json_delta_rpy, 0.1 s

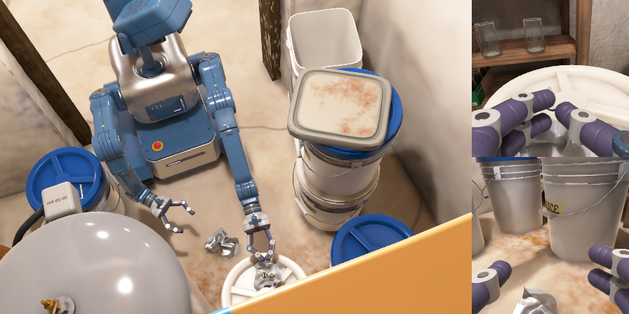R 587 -78 247, 75 63 -20, 65 -76 0, 66, tips 0 -42 146, 12 40 146, -12 40 146. L 896 154 459, 97 -9 -22, -12 -99 -12, 1, tips 0 13 145, 12 -4 146, -12 -6 147. Camera 1345 49 2024, -47 8 -88, 33 94 -9

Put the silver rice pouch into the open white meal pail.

{"left": {"position": {"x": -1.2, "y": 0.4, "z": 0.0}, "grip": 0.10, "thumb": {"thumb_x": 0.0, "thumb_y": 9.5, "thumb_z": 0.0}, "index": {"index_x": 0.0, "index_y": -13.8, "index_z": 0.0}, "middle": {"middle_x": 0.0, "middle_y": -14.2, "middle_z": 0.1}}}
